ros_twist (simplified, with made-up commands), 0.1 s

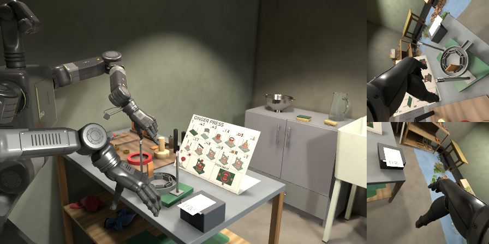R 401 -405 990, 0 0 -100, 99 -17 0, 96, tips 15 -12 123, 21 106 124, 4 106 125, -13 107 122, -28 104 102. L 449 93 1002, 30 29 -91, -66 75 2, 60, tips 15 4 124, 15 -97 126, 6 -44 74, -10 -41 66, -21 -39 60. Base. Camera 435 -1117 1434, 13 95 -28, 99 -13 1

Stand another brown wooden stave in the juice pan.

right_twist: {linear: {x: 0.000, y: 0.000, z: 0.000}, angular: {x: 0.00, y: 0.00, z: 0.00}}
right_gripper: {position: 0.096}
right_thumb: {thumb_x: 0.000, thumb_y: 0.000, thumb_z: 0.000}
right_index: {index_x: 0.000, index_y: 0.000, index_z: 0.000}
right_middle: {middle_x: 0.000, middle_y: 0.000, middle_z: 0.000}
right_ring: {ring_x: 0.000, ring_y: 0.000, ring_z: 0.000}
right_little: {little_x: 0.000, little_y: 0.000, little_z: 0.000}
left_twist: {linear: {x: -0.052, y: 0.208, z: -0.039}, angular: {x: 0.11, y: -0.14, z: -0.09}}
left_gripper: {position: 0.046}
left_thumb: {thumb_x: 0.001, thumb_y: -0.032, thumb_z: -0.044}
left_index: {index_x: 0.003, index_y: 0.009, index_z: 0.001}
left_middle: {middle_x: 0.000, middle_y: 0.000, middle_z: 0.000}
left_ring: {ring_x: 0.000, ring_y: 0.000, ring_z: 0.000}
left_little: {little_x: 0.000, little_y: 0.000, little_z: 0.000}
cmd_vel: {linear: {x: 0.000, y: 0.000}, angular: {z: 0.00}}
